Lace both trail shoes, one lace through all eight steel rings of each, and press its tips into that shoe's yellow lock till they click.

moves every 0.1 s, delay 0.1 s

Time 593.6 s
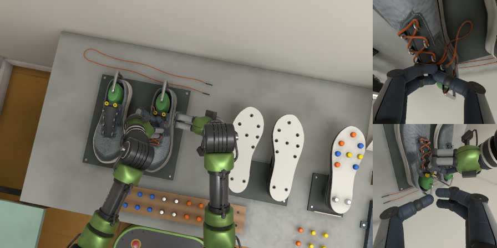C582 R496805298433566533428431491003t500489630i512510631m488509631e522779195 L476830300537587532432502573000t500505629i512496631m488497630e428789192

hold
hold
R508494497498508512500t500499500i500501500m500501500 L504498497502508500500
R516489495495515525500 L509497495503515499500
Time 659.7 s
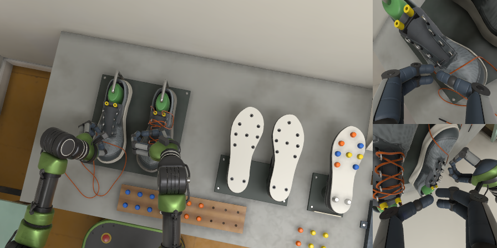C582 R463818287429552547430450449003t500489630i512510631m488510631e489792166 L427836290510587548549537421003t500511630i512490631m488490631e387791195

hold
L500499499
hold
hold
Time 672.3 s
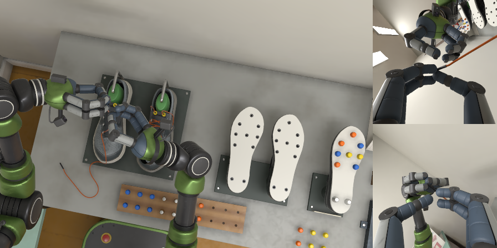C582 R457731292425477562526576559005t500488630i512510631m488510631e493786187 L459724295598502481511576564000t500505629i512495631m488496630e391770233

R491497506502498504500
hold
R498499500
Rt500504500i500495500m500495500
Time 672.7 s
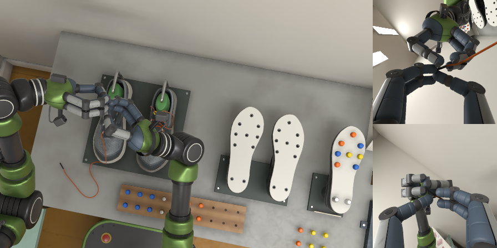C582 R454731294425472559520576562005t500488630i512510631m488510631e492785189 L459724295598502481511576564000t500505629i512495631m488496630e391770233

R500499499t500505500m500494500
Rt500505500i500495500
Rt500505500i500494500m500494500 L500499499
Rt500505500i500494500m500494500
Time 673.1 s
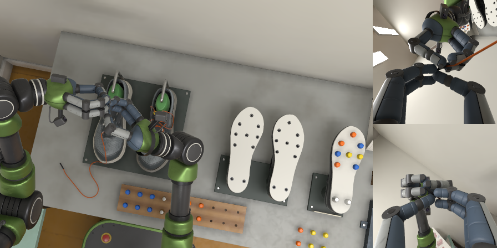C582 R454731294425472559520576562000t500493630i512506631m488505631e492785190 L459724295598502481511576564000t500505629i512495631m488496630e391770233

Rt500502499i500498499m500498499
Rt500505497i500496497m500496497
Rt500505497i500495497m500496497
hold
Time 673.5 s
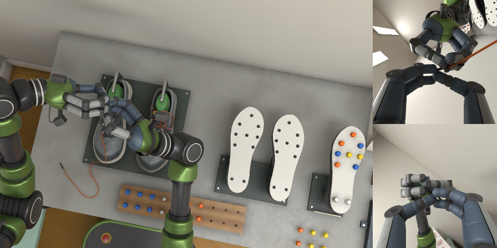C582 R454731294425472559520576562000t500495629i512504632m488503631e492785190 L459724295598502481511576564000t500505629i512495631m488496630e391770234

hold
hold
hold
hold
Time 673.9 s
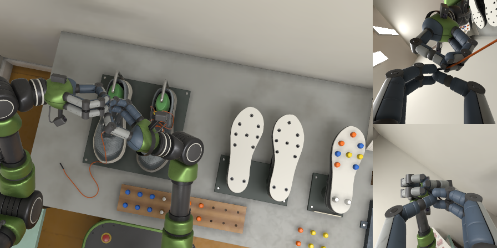C582 R454731294425472559520576562000t500495630i512504632m488503631e492785190 L459724295598502481511576564000t500504629i512495631m488496630e391770234

hold
hold
hold
hold
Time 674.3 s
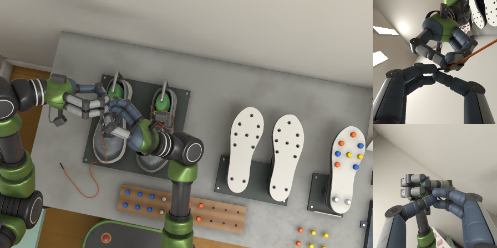C582 R454731294425472559520576562000t500495630i512504632m488503631e492785190 L459724295598502481511576564000t500504629i512495631m488496630e391770234

hold
hold
Lt500501500i500501499m500500499
Lt500504500i500498499m500497500
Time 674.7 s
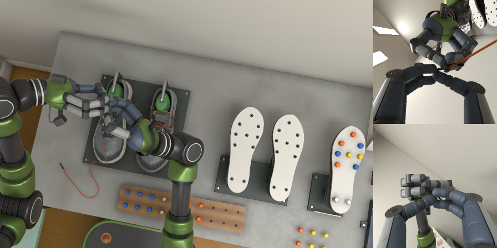C582 R454731294425472559520576562000t500495630i512504632m488503631e492785190 L459724295598502481511576564000t500504629i512495631m488496630e391770234

Lt500506501i500496499m500495500
Lt500506501i500496500
Lt500505501i500496500
Li500498500
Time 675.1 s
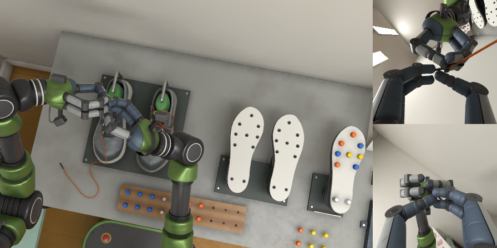C582 R454731294425472559520576562000t500495630i512504632m488503631e492785190 L459724295598502481511576564001t500510629i512491630m488491630e391770234

hold
L499499499
R505503497500500498500 L490499501
R511508498499501495500 L479500503500499501500
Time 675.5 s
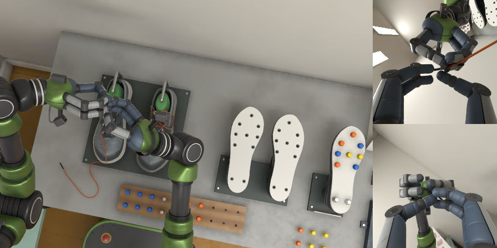C582 R454731294425472559521576562000t500495630i512504632m488503631e492785189 L459724295598502481511576564004t500512629i512490630m488491630e391770234

R514517508498503489500 L466507505501495502500t500499500i500501500
R512526520496505482500 L458516506503491505500
R509538526493505474500 L452528507505486508500
R506548524490505469500 L451538507505483511500
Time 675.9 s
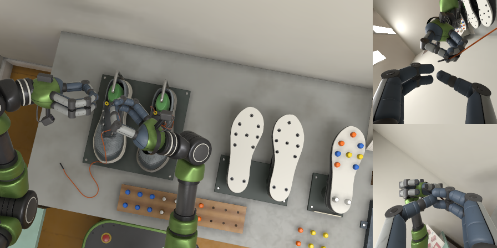C582 R458737298424484563534573559000t500495630i512504632m488503631e495784192 L447727297599506488504575566003t500511629i512491630m488491630e385773231

R505557518488503467500 L456549506503484514500
R503561512486502466500 L464558505500487516500
R502564508485501466500 L472564504496490517500
R502565507485501466500 L478568504493492518500
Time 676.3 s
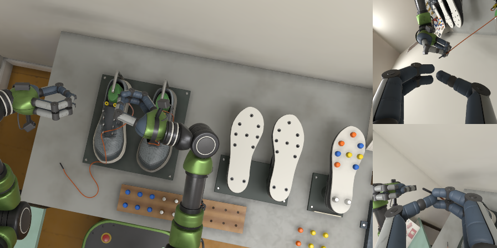C582 R459758305427522565562562548000t500495630i512504632m488503631e497782196 L433745300597522506480572566003t500511629i512491630m488491630e381780221

R501566507485501466500 L481569503492494518500
R500565507485501466500 L483569503491495518500
R499565507485502466500 L483569502491495518500
R499565506485501466500 L483569503491494519500
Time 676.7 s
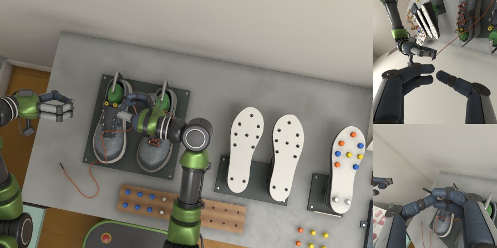C582 R460782308445559559583539539000t500495630i512504632m488503631e494780200 L426769301590542509460572557003t500511629i512491630m488491630e381783215

R498564502485501466500 L483570502491494519500
R496561496486500466500 L483569503492494519500
R493558486486499466500 L483569503492494518500
R491555477487498466500 L484566503492494518500
